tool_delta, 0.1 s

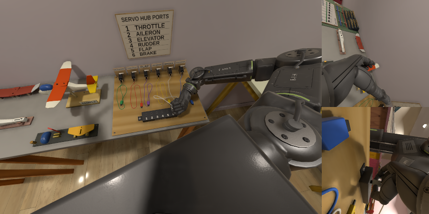R 48 459 245, -82 55 -17, 10 -15 -98, 2, tips 10 28 89, 16 48 91, 5 38 52, -9 36 47, -18 35 43. L -366 130 211, 33 25 91, 88 -43 -20, 81, tips 13 10 103, 18 -89 104, 3 -89 105, -11 -90 102, -24 -88 86. Base. Head -26 60. Camera 491, 0 87 49, 100 0 0

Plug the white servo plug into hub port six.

R505499503500500500498t507520488i504481486m500499500r500500500l500500500 L500500500 B500500500 E500499
